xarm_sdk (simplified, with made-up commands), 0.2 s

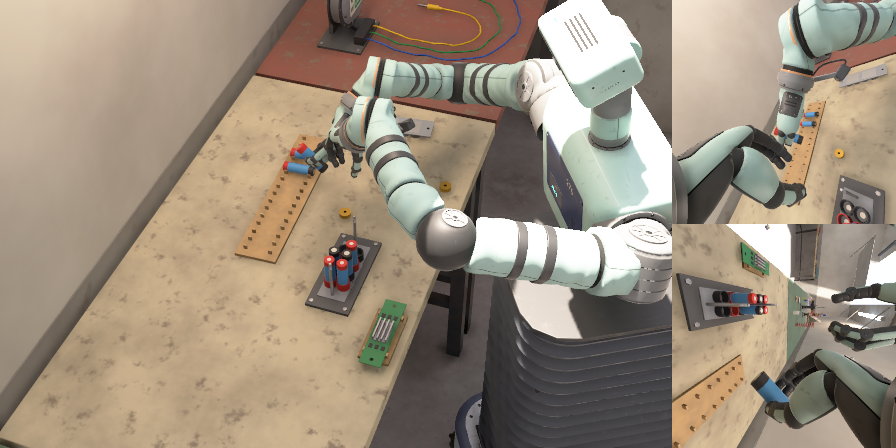R 504 -287 178, 66 -22 -72, 37 93 5, 15, tips 13 25 104, 17 53 105, 3 53 105. L 456 -179 240, 0 0 -100, -48 88 0, 30, tips 13 -18 105, 18 -61 106, 4 -61 105. Base. Camera 625 1115 1422, -8 -70 -71, -99 16 -5
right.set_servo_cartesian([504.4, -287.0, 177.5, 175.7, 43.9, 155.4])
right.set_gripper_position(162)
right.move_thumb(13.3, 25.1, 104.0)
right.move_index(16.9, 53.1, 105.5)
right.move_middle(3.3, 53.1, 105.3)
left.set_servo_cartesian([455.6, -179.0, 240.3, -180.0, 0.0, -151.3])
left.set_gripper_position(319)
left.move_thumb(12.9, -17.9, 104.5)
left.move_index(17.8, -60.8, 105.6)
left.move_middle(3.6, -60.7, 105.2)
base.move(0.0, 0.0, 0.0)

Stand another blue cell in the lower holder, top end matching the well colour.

right.set_servo_cartesian([482.8, -267.6, 190.2, 171.1, 61.7, 160.7])
right.set_gripper_position(5)
right.move_thumb(13.3, 42.1, 98.0)
right.move_index(16.7, 40.4, 101.3)
right.move_middle(3.6, 47.0, 103.0)
left.set_servo_cartesian([454.0, -199.2, 261.7, -180.1, 0.0, -156.8])
left.set_gripper_position(322)
left.move_thumb(13.0, -17.1, 104.5)
left.move_index(17.8, -60.8, 105.5)
left.move_middle(3.6, -60.7, 105.1)
base.move(-0.1, -0.1, 0.0)
